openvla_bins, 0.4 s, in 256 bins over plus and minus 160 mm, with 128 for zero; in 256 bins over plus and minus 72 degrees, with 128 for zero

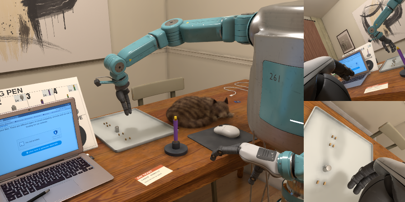R -103 45 1242, 26 96 5, 1 -6 100, 31, tips 15 22 124, 23 68 125, 6 68 125. L 218 178 787, -36 55 75, 80 59 -5, 96, tips 15 12 123, 21 -106 124, 4 -106 125. Base. Camera 535, -4 -95 -31

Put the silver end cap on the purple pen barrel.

95 133 153 143 94 139 80 128 129 128 128 128 128 128 129 128 128 128 128 128 128 128 255 128 128 128 128 128 128 128 128 128 128 128 128
